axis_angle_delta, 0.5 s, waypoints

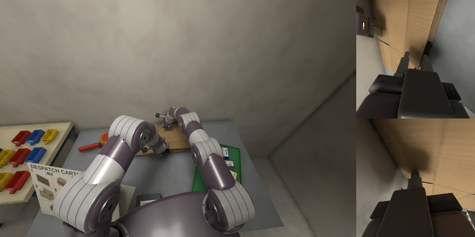R 681 -85 33, 32 33 -89, -94 17 -28, 0. L 471 -40 86, 48 -9 -88, -86 16 -48, 34. Base. Camera 17 -21 821, 66 -18 -73, -26 -97 0

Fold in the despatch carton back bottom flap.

right position: -0.6 0.1 -0.9; rotation: 0.10 0.99 0.12 1.5; gripper: 0.0
left position: 5.8 -1.0 2.0; rotation: -0.20 -0.95 0.25 1.0; gripper: 3.2
base: 0.0 0.0 0.0
